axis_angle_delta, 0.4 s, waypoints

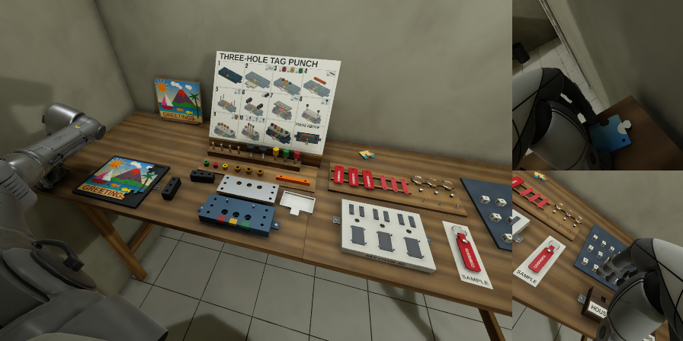R 479 -427 1049, 0 0 -100, 99 14 0, 104, tips 9 -10 133, 25 112 135, 7 113 135, -11 113 131. L 290 889 848, -3 25 -97, 100 10 0, 23, tips 15 -23 122, 17 -78 123, 7 -47 80, -11 -44 71. Base. Head 28 42. Camera 127 40 1383, 66 35 -67, 47 -88 0

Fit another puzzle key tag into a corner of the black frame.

right position: 0.0 0.0 0.0; rotation: 0.96 -0.26 -0.09 0.1; thumb: 0.0 0.0 0.0; index: 0.0 0.0 0.0; ring: 0.0 0.0 0.0
left position: 0.0 0.0 0.0; gripper: 1.8; thumb: 0.0 -0.4 0.0; index: 0.0 0.4 0.0; middle: 0.0 0.0 0.0; ring: 0.0 0.0 0.0
base: 0.0 0.0 0.0
